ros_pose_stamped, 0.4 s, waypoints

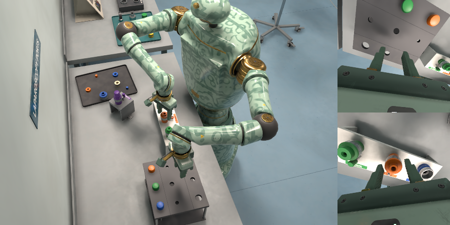R 380 43 136, 0 0 -100, 18 -98 0, 50. L 538 362 231, 0 0 -100, -23 -97 0, 40. Base. Camera 920 810 1254, -38 -52 -76, -80 59 0
right_pose: {position: {x: 0.3804, y: 0.0434, z: 0.1359}, orientation: {x: 0.996, y: 0.092, z: -0.001, w: 0.001}}
right_gripper: {position: 0.0499}
left_pose: {position: {x: 0.5384, y: 0.3622, z: 0.2310}, orientation: {x: -0.993, y: 0.116, z: 0.002, w: 0.002}}
left_gripper: {position: 0.0397}
base: {forward: 0.0000, left: 0.0000, turn_left: 0.000}

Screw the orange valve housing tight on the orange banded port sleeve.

right_pose: {position: {x: 0.3799, y: 0.0435, z: 0.1358}, orientation: {x: 0.996, y: 0.091, z: -0.001, w: 0.001}}
right_gripper: {position: 0.0439}
left_pose: {position: {x: 0.5388, y: 0.3618, z: 0.2309}, orientation: {x: -0.993, y: 0.116, z: 0.006, w: 0.001}}
base: {forward: 0.0003, left: -0.0001, turn_left: -0.001}
